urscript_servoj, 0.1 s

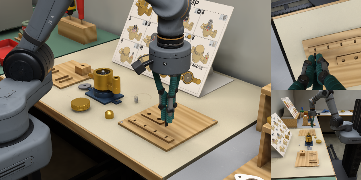R joints -29 80 21 100 -18 69 -99, 424 -195 74, 0 1 -100, -49 87 0, 5. Torso joints 630. Camera -300 -847 633, 61 65 -44, 73 -69 -1
servoj([-0.5069, 1.3876, 0.3727, 1.7509, -0.3215, 1.1978, -1.7213])
rq_move(245)
set_torso([0.630])

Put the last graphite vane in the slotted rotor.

servoj([-0.5015, 1.3818, 0.3634, 1.7453, -0.3272, 1.2149, -1.7267])
rq_move(255)
